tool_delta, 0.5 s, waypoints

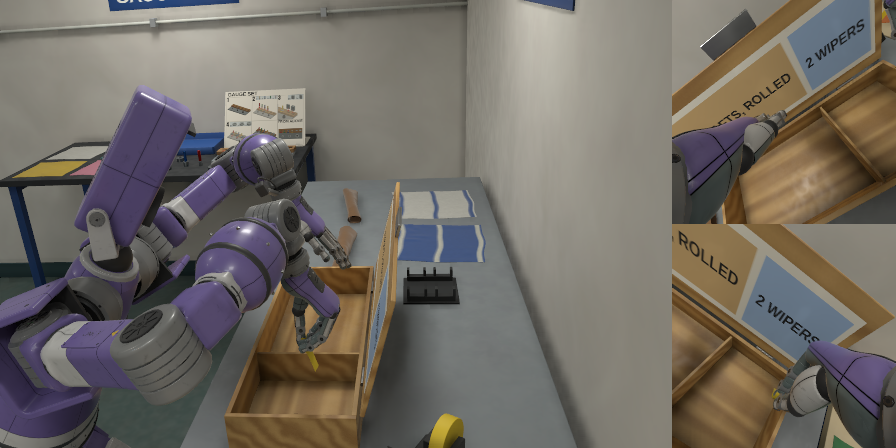R -89 565 911, -34 94 3, 94 34 -8, 0, tips 16 42 125, 21 52 126, 4 45 124, -13 47 122. L -117 545 1186, -34 94 4, -94 -34 7, 30, tips 55 -104 75, 27 -143 97, 4 -154 102, -17 -145 98. Base. Camera 1628, -2 37 93, 100 6 0

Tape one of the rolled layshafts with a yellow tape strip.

R500500500500499500500t503533483i498479490m501492495r500500500 L500500500500500500501t500499500i500500500r500500500 B491555499
